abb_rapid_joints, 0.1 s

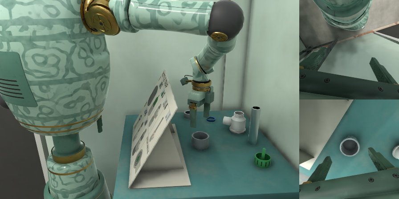R joints 33 88 -68 119 -130 68 -64, 269 -433 114, -1 0 -100, 99 -15 -1, 92. L joints -18 -1 -31 112 28 -116 67, 203 77 -3, 0 -1 -100, 0 100 -1, 110. Torso joints 451. Base. Camera -561 -718 537, 80 48 -36, 50 -86 -4
T_ROB_R: MoveAbsJ [32.6,88.3,-68.5,118.5,-130.3,68.3,-64.2], vmax, fine, tool0;
T_ROB_R: g_MoveTo 92.0;
T_ROB_L: MoveAbsJ [-17.7,-0.8,-31.4,111.8,27.6,-115.5,67.2], vmax, fine, tool0;
T_ROB_L: g_MoveTo 110.0;
Set_torso [451.5];
Set_base [0.0,0.0,0.0];

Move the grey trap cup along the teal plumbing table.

T_ROB_R: MoveAbsJ [30.3,85.7,-69.7,115.4,-132.5,64.8,-53.9], vmax, fine, tool0;
Set_base [0.2,0.0,0.0];
